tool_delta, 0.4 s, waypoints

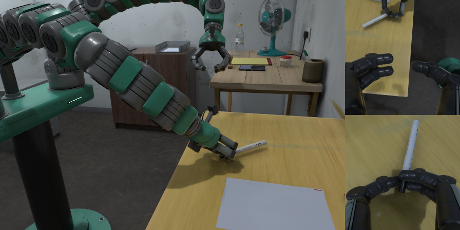R 131 381 648, 64 71 31, 61 -22 -76, 0, tips 0 -9 130, 12 3 127, -12 12 131. L 118 213 919, -15 76 -63, -97 -1 23, 28, tips 0 23 129, 12 -22 130, -12 -22 130. Camera 398, -2 37 93, 100 4 0

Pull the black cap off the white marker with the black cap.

R511502490500501493500t500507495i500500500m500489495 L511476525505514532501t500501500i500500500m500500500
